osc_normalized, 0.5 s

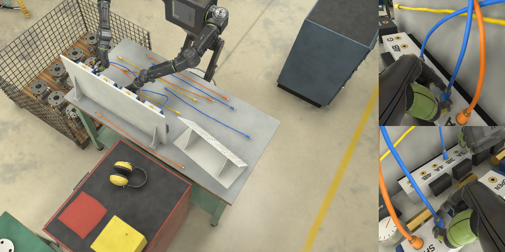R 652 -264 1018, 69 -47 -55, 9 81 -57, 7, tips 12 31 124, 17 60 126, 7 45 63, -10 43 56, -22 42 51. L 660 -33 861, 69 22 -69, 3 94 34, 8, tips 15 -30 124, 16 -62 126, 6 -45 62, -11 -43 55, -22 -42 51. Base. Camera 1391 815 2550, -42 -23 -88, -54 84 3

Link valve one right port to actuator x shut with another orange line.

[-0.104, 0.148, 0.029, 0.025, -0.026, -0.093, 0.62, 0.014, -0.012, 0.001, -0.007, 0.026, -0.005, 0.000, -0.002, 0.056, -0.005, -0.010, 0.046, -0.001, -0.011, 0.030, -0.185, 0.069, 0.318, -0.019, -0.045, 0.194, 0.63, 0.000, 0.011, 0.000, -0.002, -0.019, 0.000, -0.004, 0.009, 0.051, 0.002, 0.017, 0.056, 0.004, 0.018, 0.046, 0.000, 0.000, 0.000]
